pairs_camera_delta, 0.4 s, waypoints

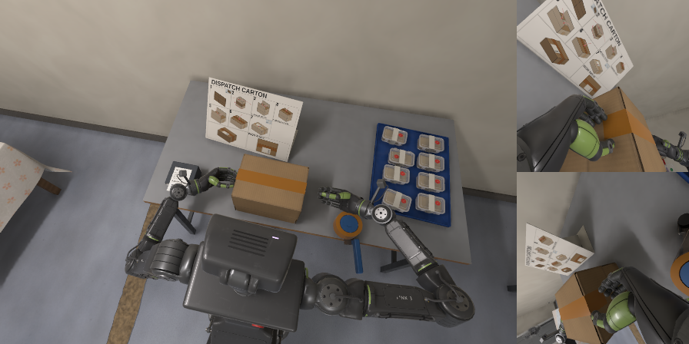R 241 76 1046, -98 -18 10, 14 -17 98, 35, tips 15 22 124, 21 72 125, 4 72 125, -12 73 122, -28 75 109. L -97 32 1125, 97 21 -11, -23 74 -64, 37, tips 15 -21 124, 21 -72 125, 5 -73 125, -13 -73 122, -28 -75 109. Base. Camera 1977, 0 -43 -90

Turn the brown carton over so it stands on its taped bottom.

R: position x=-5 y=+1 z=-3 rotation rx=-1.2 ry=-0.5 rz=-1.0 grip=-1 thumb thumb_x=+0 thumb_y=+0 thumb_z=+0 index index_x=+0 index_y=+0 index_z=+0 middle middle_x=+0 middle_y=+1 middle_z=+0 | L: position x=-1 y=+0 z=+0 rotation rx=+0.0 ry=+0.1 rz=+0.3 grip=+1 thumb thumb_x=+0 thumb_y=+1 thumb_z=+0 index index_x=+0 index_y=+0 index_z=+0 middle middle_x=+0 middle_y=+0 middle_z=+0 ring ring_x=+0 ring_y=+0 ring_z=+0 little little_x=+0 little_y=+0 little_z=+0 | base forward=+0 left=+0 turn_left=+0.0
